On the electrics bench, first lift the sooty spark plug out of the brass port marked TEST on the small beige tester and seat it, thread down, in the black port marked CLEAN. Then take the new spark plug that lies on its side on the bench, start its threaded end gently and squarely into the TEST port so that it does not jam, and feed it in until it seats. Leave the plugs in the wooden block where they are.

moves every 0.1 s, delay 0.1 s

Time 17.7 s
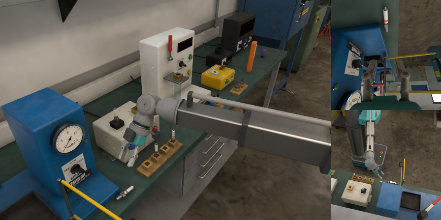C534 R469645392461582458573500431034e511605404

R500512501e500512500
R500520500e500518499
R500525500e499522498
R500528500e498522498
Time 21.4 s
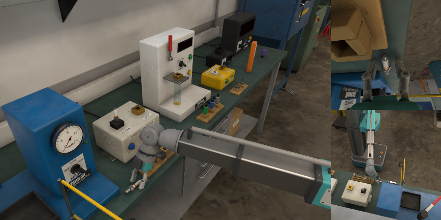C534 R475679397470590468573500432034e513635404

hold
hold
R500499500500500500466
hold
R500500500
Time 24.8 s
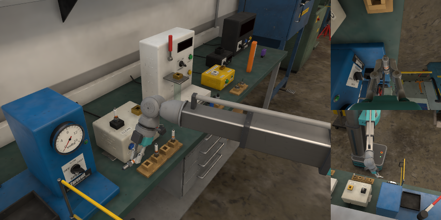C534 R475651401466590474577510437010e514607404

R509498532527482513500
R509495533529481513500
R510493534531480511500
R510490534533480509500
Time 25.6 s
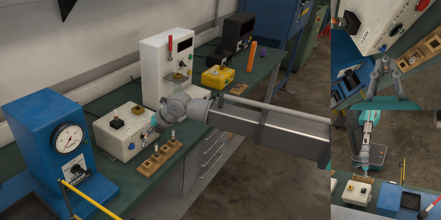C534 R484644429441577525581554524010e534607406

R515478526537482500500
R515477525537483498500
R509477527535486497500
R500479528530489497500
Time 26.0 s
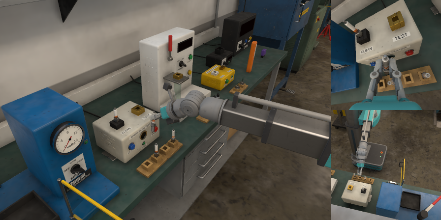C534 R490635440432558545568528568010e545607406

R485486533521493497500
R472490538514496498500
R464493540509498499500
R465496537506499499500
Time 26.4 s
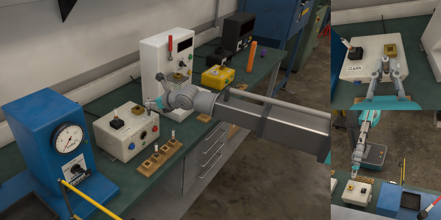C534 R482629455429546553561503579010e541607415

R474497529504500499500
R483497519503500500500
R492498508
hold
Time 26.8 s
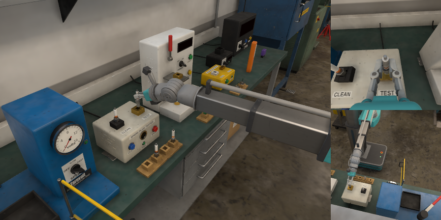C534 R472628467429544555561498579010e528607427

hold
hold
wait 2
R499500500
hold
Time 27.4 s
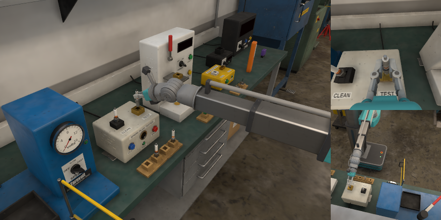C534 R472628466429544555561498579010e528607427

hold
hold
R500501500
R500505500e500506500
R500508500e500508500
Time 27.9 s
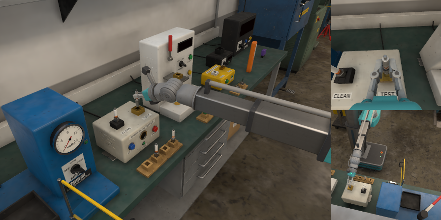C534 R471628467429544555561498579010e528607427

R500506500e500506500
hold
hold
hold
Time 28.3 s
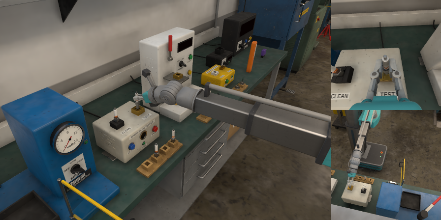C534 R471631467429544555561498579010e528609427

R500502500
R500508500e500508500
R500512500e500513500
R500511500e500511500
hold
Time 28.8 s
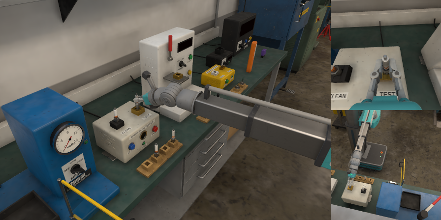C534 R471634467429544555561498579010e528612427

hold
hold
hold
R500501500500500499524
hold
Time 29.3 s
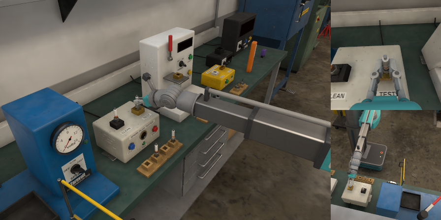C534 R471635467429543555561499579010e528614427

hold
hold
hold
hold
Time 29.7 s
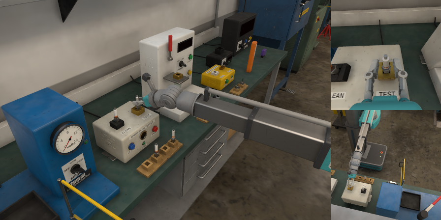C534 R471635467429544555561498579031e528614427

R502500499500500500505
R507500495
R513500490500500500517
R523500482
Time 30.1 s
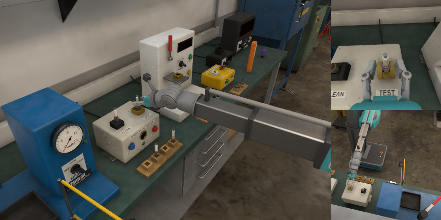C534 R473635466429544555561498579039e529614426

R530500476500500500522
R533499474
R530500476500500500513
R521500483
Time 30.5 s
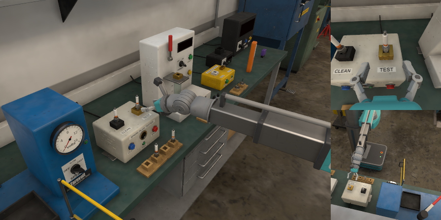C534 R485635456429544555561498579064e541614417

R513500490
R505500496
hold
hold
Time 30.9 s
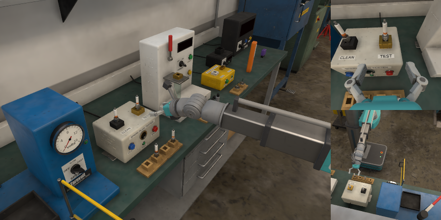C534 R491635451429544555561498579070e548614412

hold
hold
hold
hold
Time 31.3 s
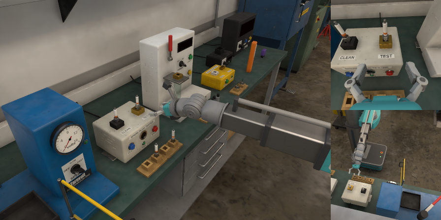C534 R491635451429544555561498579070e548614412

hold
hold
hold
hold
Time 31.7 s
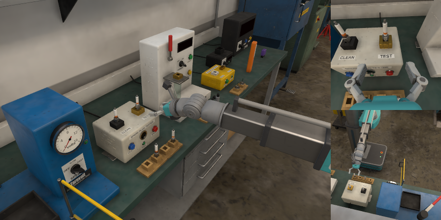C534 R491635451429544555561498579070e548614412

done
